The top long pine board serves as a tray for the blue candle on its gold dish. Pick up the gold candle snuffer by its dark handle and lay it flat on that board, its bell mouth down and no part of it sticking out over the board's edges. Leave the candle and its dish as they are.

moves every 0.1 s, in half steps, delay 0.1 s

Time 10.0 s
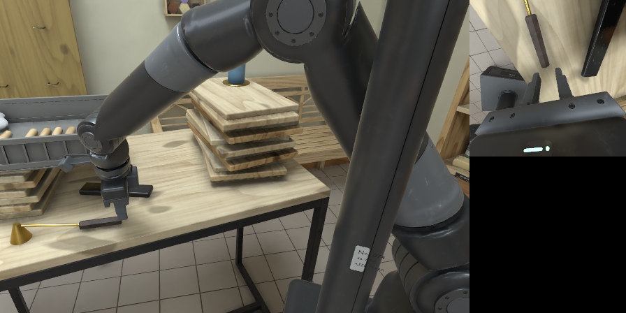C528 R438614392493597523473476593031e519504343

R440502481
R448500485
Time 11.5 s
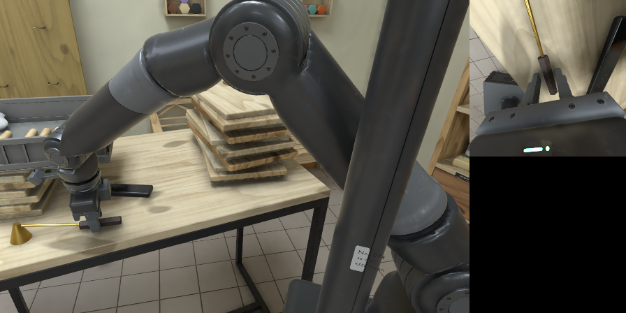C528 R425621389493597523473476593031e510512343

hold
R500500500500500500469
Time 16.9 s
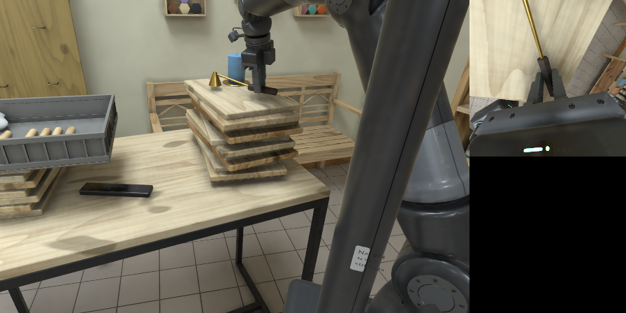C528 R522564474512597521548476584019e547495367

R501514501
R500506500
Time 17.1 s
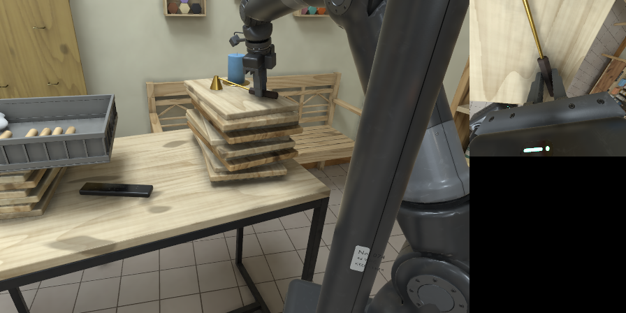C528 R522566474512597521548476584019e547495367

R500502500
hold
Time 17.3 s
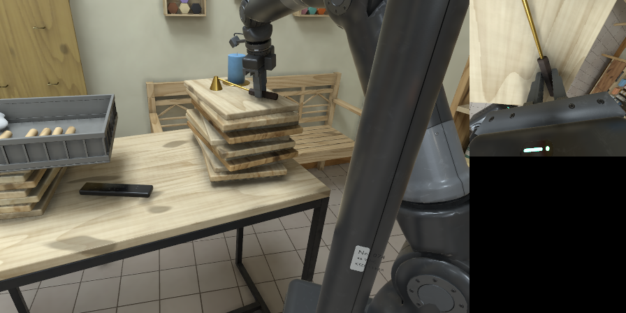C528 R522566474512597521548476584019e547495367

hold
R500500500500500500510
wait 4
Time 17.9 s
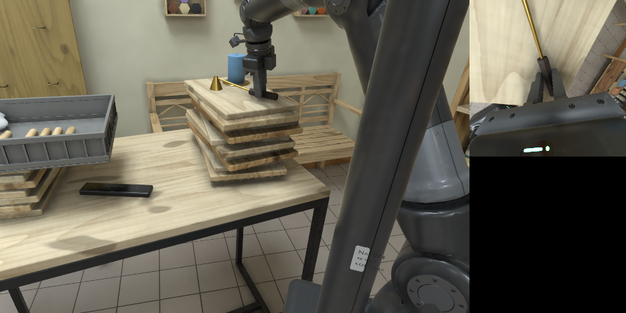C528 R522566474512597521548476584023e547495367

hold
R499492499500500500511
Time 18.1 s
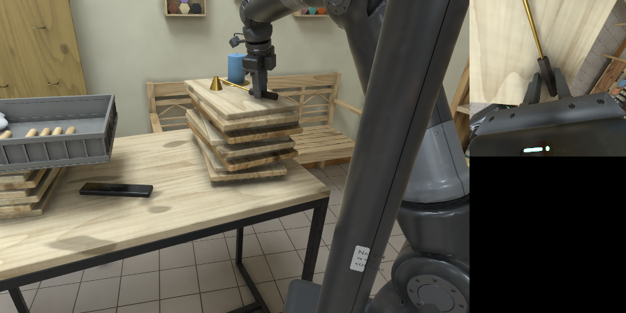C528 R522566474512597521548476584029e547495367

R499480496
R495458491500500500532
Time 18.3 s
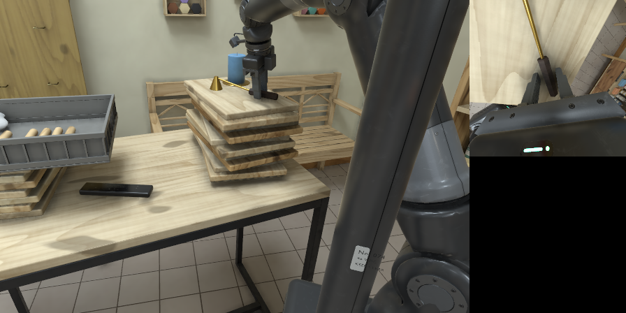C528 R522565474512597521548476584040e547495367

R492432485
R494410478500500500540
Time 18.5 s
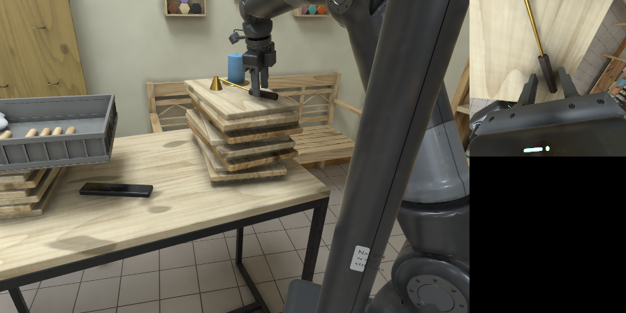C528 R521560473512597521548476584053e548494366

R497398470500500500540
R500402465500500500540
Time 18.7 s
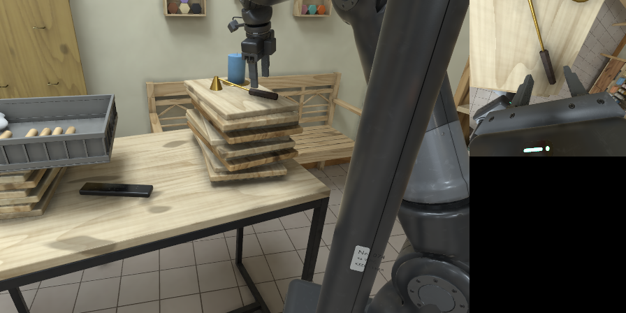C528 R521550471512597521548476584071e550493363

R505418461500500500535
R509444462
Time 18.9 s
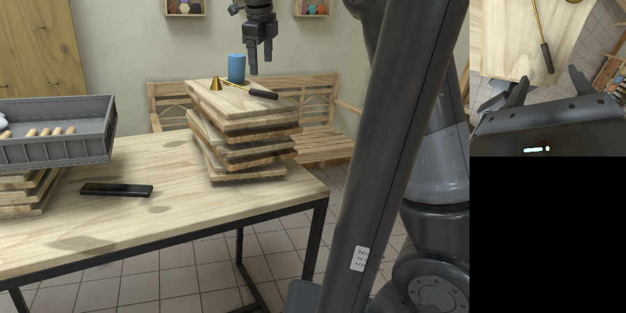C528 R521540467512597521548475584089e553491360

R510468469
R505486482
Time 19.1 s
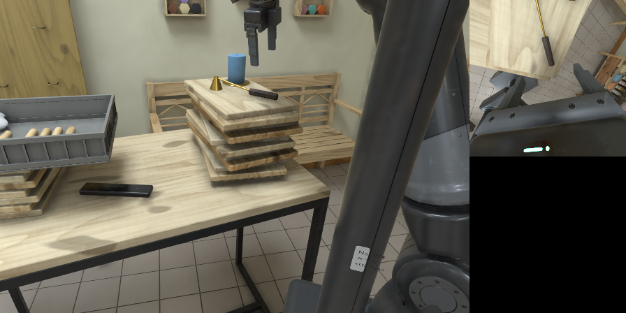C528 R522535463512597521548475584107e555489358

hold
R500498497
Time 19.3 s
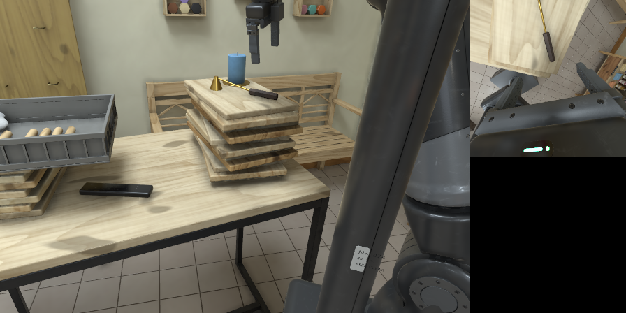C528 R523534462512597521548476584110e555489357

hold
hold
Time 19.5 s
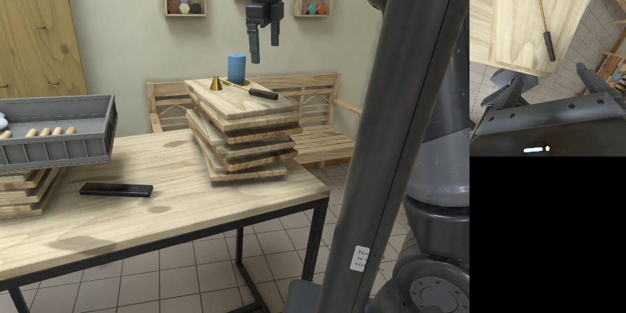C528 R523534461512597521548476584110e555489357

hold
hold
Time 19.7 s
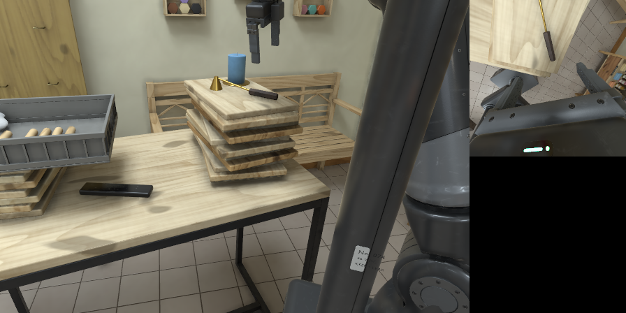C528 R523534461512597521548476584110e555489357

hold
hold
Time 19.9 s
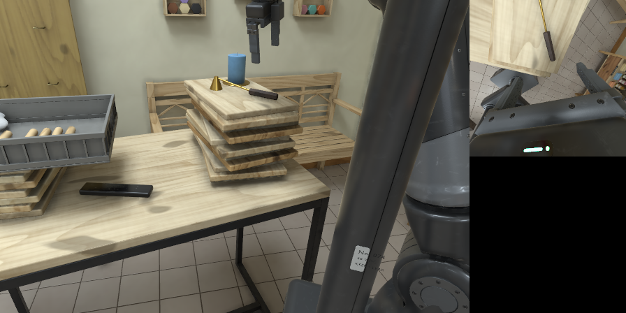C528 R523534461512597521548476584110e555489357

hold
hold
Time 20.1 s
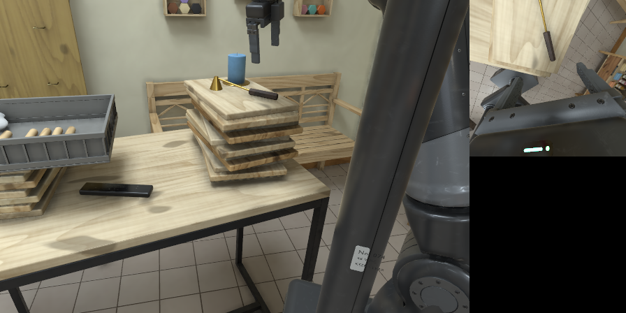C528 R523534461512597521548476584110e555489357

hold
hold
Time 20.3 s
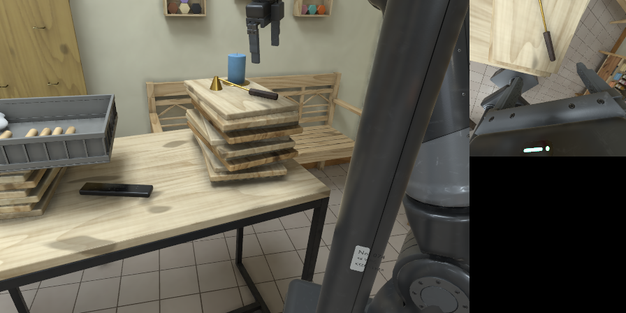C528 R523534461512597521548476584110e555489357

done
